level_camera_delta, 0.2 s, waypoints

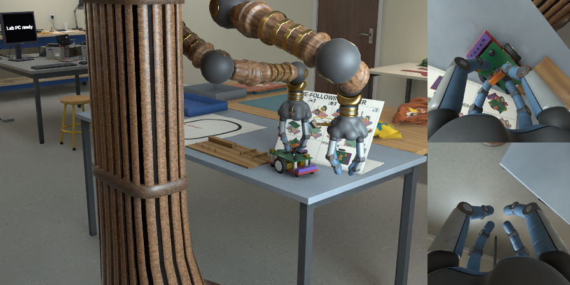R 429 567 1709, 0 100 0, 87 0 50, 38, tips 0 -29 179, 29 0 179, 0 29 179, -29 0 179. L 302 579 2034, -2 100 2, -85 -1 -52, 42, tips 0 24 184, 38 0 179, -1 -38 184, -37 0 178. Base. Camera 1467, 0 27 96, 100 1 0

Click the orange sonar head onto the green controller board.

R501500500500501500499t500500499i500500500m500500500r500500500 L500502500500500499485t500494498i500500500m500508498r499500500 B500500500
